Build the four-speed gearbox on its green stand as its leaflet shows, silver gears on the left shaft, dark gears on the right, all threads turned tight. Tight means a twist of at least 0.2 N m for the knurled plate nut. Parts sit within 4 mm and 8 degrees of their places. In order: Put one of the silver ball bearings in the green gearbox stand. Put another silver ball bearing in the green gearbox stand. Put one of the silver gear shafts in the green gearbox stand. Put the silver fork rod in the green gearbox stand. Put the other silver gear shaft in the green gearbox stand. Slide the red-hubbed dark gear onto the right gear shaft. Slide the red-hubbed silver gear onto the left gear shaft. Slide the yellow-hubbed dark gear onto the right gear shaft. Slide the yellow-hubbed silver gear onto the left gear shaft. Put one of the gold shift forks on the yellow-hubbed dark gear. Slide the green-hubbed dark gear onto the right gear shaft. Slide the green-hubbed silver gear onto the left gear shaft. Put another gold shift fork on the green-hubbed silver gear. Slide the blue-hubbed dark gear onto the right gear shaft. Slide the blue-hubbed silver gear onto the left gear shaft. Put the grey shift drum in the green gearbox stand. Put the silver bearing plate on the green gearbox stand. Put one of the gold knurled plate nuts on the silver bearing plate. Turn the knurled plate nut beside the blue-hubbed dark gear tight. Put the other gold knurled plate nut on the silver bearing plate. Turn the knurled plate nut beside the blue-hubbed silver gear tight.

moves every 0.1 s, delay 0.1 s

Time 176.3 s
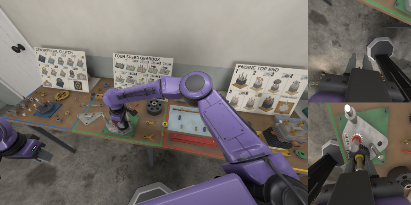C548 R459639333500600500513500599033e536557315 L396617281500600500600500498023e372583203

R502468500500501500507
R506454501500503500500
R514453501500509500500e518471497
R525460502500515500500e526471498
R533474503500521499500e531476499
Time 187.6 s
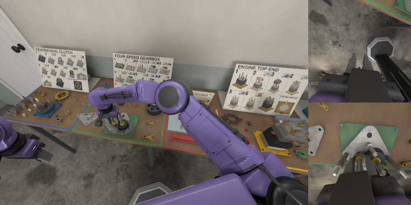C548 R445639335499600504600501508035e518554304 L396616281500600500600500498023e372583203

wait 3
R500498500
R500489500
R500476500e505490501 L502500501500500500509
R502459500 L511501504500499500500
R506448500500500499506 L523503509e493467510
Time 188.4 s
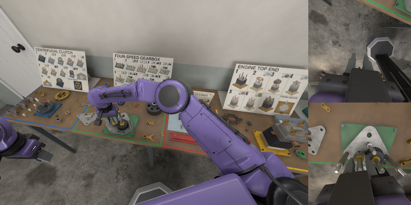C548 R445636335499600504600501508034e518552304 L396616281500600500600500498032e372583203

R523454499 L538506515500498500500e492440523
R543467497499501500500 L551509521500497500500e496420539
R560484496499502500500 L560510525500496500500e504417554
R568493497 L565511527501496500500e515426565
R570499497499502499500 L566511527501497499500e525437569
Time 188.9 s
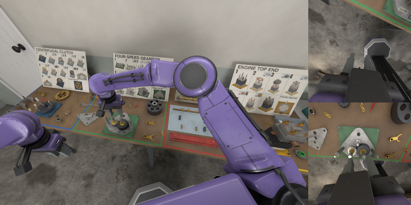C548 R459619335499600504600501507040e537534306 L415620288499600499600501502032e372550222

R569501496499502499500 L565511526501497499500e531451570
R569503495499502499500 L564511526501497498500
R569505495499502499500e558486498 L565511526501496498500
R570506495498502499500e558490496 L566511526501496498500
R570507495498502499500e558494493 L566511526501496499500
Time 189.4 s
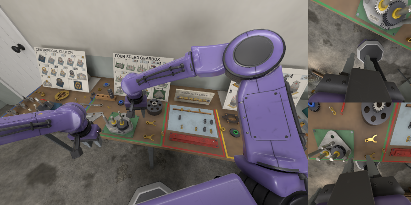C548 R489619333499600503600500504040e562525306 L443625300499600500600501507032e389533252

R570507496499502499500e558496489 L566511526501496499500
R569508496499502499500e558499486 L565512526501496499500
R569507496499502499500e558502483 L565511525501496498500
R569507495499502499500e559506479 L565512525501497499500
R570507495e559510475 L563512525501497499500
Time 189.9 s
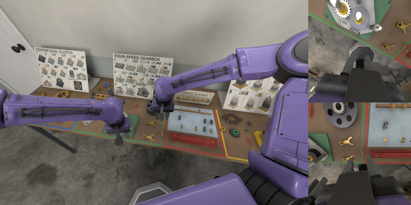C548 R516622331499600502600501501040e583524301 L468629310499600500599501513032e407533270

R570508495500502499500e559514471 L558514522500497499500
R570508495499502499500e558519467 L542517516
R567507495499502499500e555523464 L524520509
R556506496499502499500e545523467 L509515504501499499500
R544505496e533520472 L502508502
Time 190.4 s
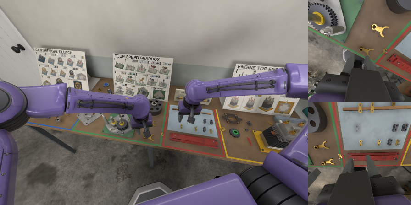C548 R546625329499600502600501498040e609531287 L489636318499600499599501516032e426539282

R536504497e526521477
R533504496499501498500e536551477
R528504496499500499500e541591478
R524504498499501499500e534618479
R522504500e516611482
